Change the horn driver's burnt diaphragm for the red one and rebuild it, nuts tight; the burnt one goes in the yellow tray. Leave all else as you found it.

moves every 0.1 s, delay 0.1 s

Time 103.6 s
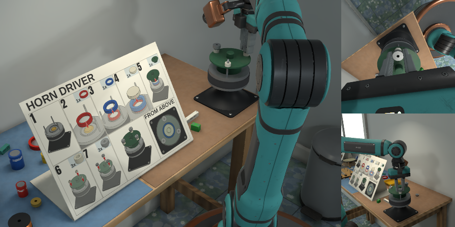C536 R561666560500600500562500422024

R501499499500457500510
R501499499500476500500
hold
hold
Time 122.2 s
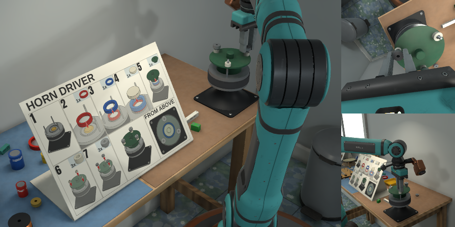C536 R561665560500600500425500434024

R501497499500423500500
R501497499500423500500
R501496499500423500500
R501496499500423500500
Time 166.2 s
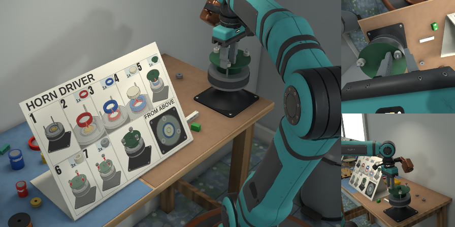C536 R545669543500600499430500428031

hold
hold
R501499500
hold
hold
R501499500500500500478
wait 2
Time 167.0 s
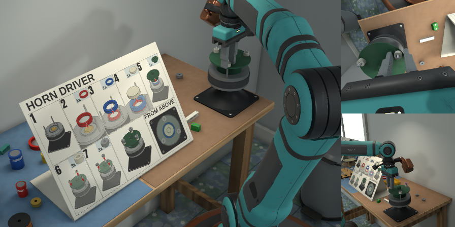C536 R545669543500600499430500428017

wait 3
R500494500
R500488500
R500476500
R500468500
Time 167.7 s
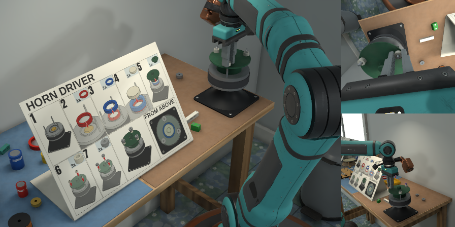C536 R545667544500600499430500428017

R495469501
R487476504
R471487510
R456494515
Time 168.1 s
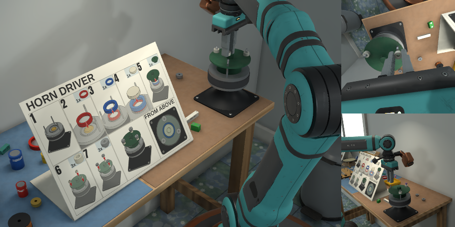C536 R544659544500600500430500428017

R441503521
R430511524
R424528526
R421545527
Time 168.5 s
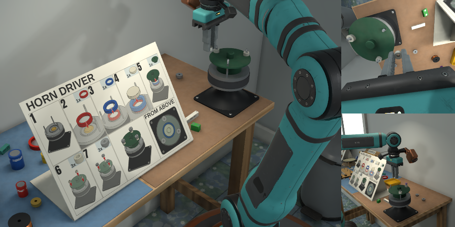C536 R529659550501600499430500428017

R422562527
R424573525
R434580521
R447581516
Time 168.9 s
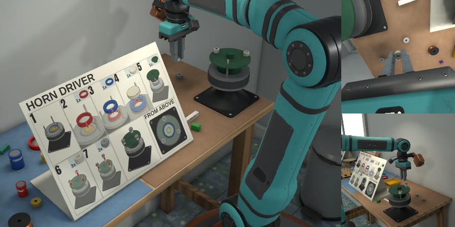C536 R505675559501600499430500428017

R465576510
R481567505
R492551502
R498535500501500501500
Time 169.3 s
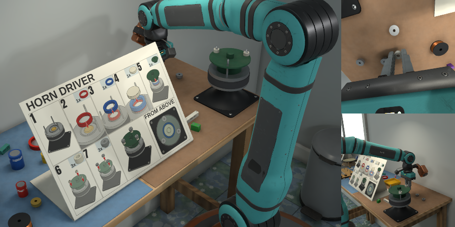C536 R491698563501600499430500428017

R500519500
hold
hold
hold
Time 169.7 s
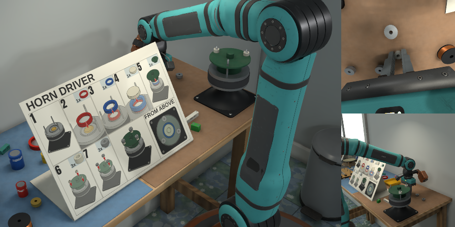C536 R491707563500600500430500428017

hold
R500499499500500500513
hold
hold
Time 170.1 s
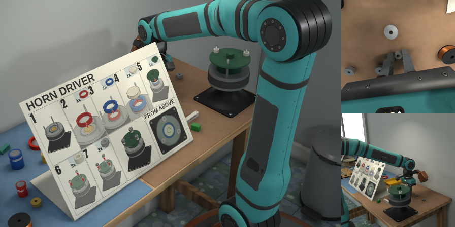C536 R491707563500600500430500428030

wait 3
R501490499
R501479499
R501459499
R503441500
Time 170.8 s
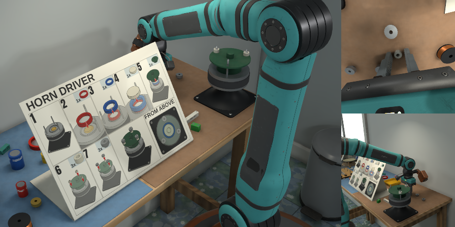C536 R491704563500600500430500428030

R513427499
R527419499500499500500
R547416498
R564417497500498500500
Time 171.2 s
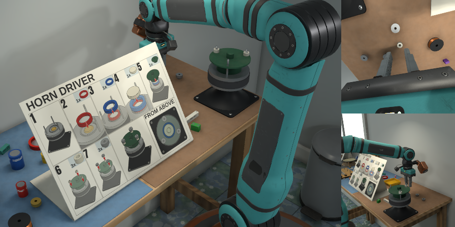C536 R493686563500600500431500428030

R577428496500497500500
R583443496500497499500
R586464496500497499500
R587480496500497499500
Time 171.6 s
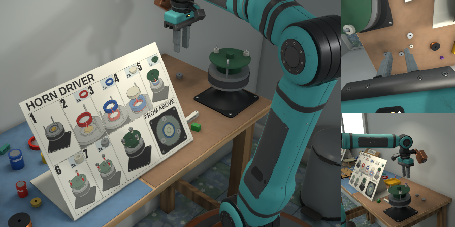C536 R514663563499600500432499426030

R588492496500497499500
R588497496500497499500
R582499496500497498500
R573500496500497498500
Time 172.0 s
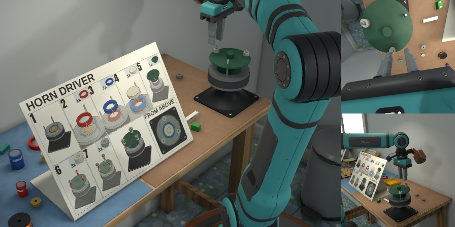C536 R540658561499600500435499424030

R555502497
R538505498
R521516498
R510527499
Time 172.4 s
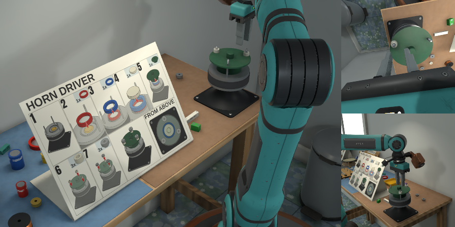C536 R559659561499600500437500423030

R504530499
R502526499
R501517499
hold
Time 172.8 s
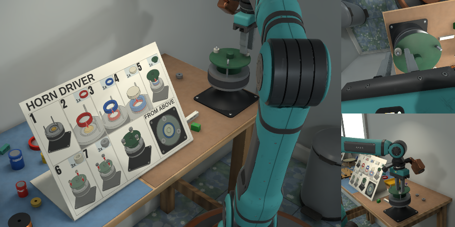C536 R561667561500600500437500423030

hold
hold
R501499499
hold
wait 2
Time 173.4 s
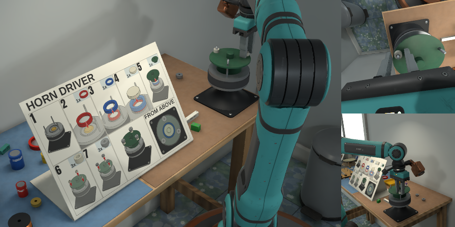C536 R562669560500600500437500423030

R501499499500500500479
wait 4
R500499499
hold
hold
R500493499
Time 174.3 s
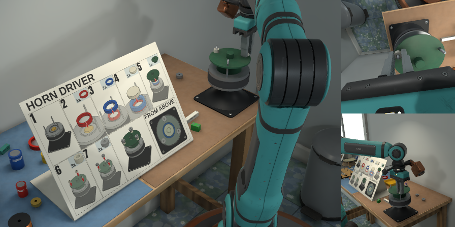C536 R562669560500600500437500423017

R501486499
R501474499
R500467499
R494470498500499500500
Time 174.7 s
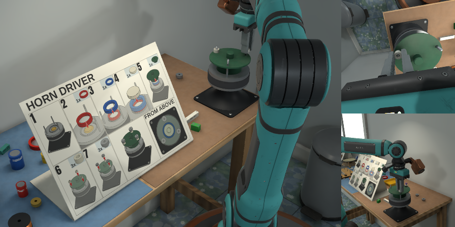C536 R562663560500600500437500423017

R484478496500498500500
R466488492500497500500
R449494488500495501500
R434497484500493501500
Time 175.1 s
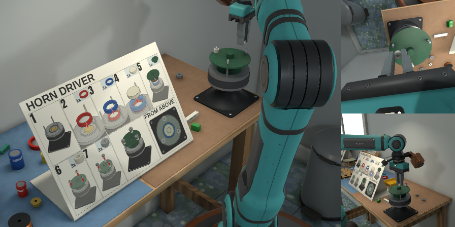C536 R553658559501600500439501421017

R424499482500492501500
R419503481500492501500
R418509481500492501500
R423524482500493502500
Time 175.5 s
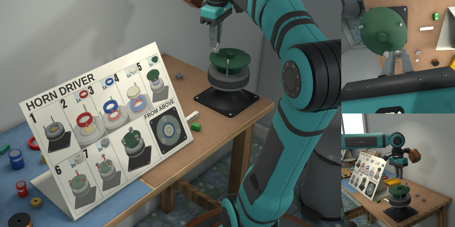C536 R533658555501600500445501417017

R432540483499494502500
R450559487499495502500
R467573491
R483581495
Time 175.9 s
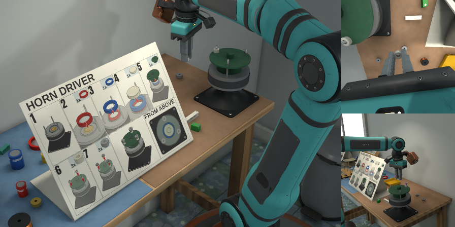C536 R512674550501600500451500413017

R493583497
R498578498
R500569498
R500553498
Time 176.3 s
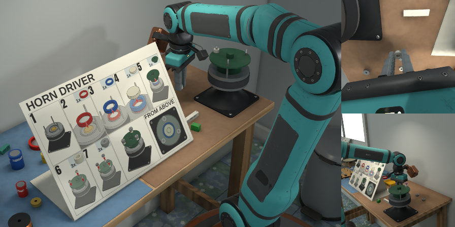C536 R510698550500600499451499413017

R501536499
R501520499501500500500
hold
hold
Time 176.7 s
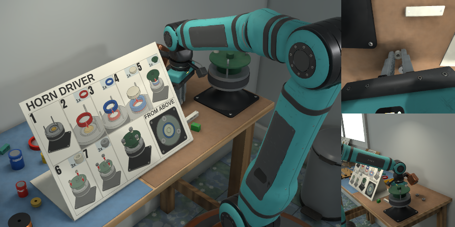C536 R510707550500600500451500413017

hold
hold
R500500499500500500513
hold
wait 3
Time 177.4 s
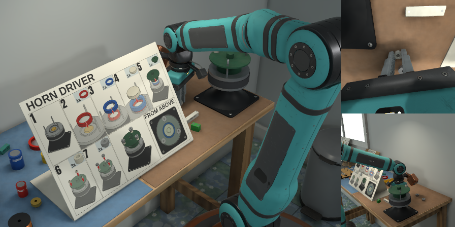C536 R510708550500600500451500413017

hold
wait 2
R501489500
R501476500
R501455500
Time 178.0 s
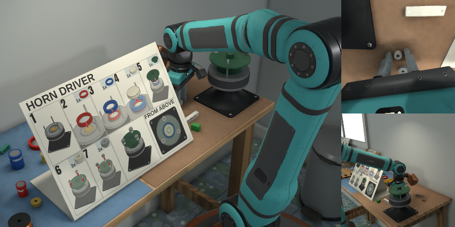C536 R510708550500600500451500413030

R500436499
R501422499
R503414501500499500500
R514413507500496500500
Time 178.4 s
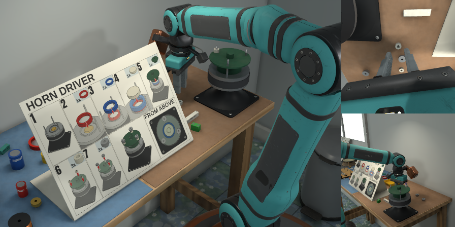C536 R510688550500600500451500413030

R527416514500493500500
R546431525500488500500
R560448533499485500500
R566469537499483499500
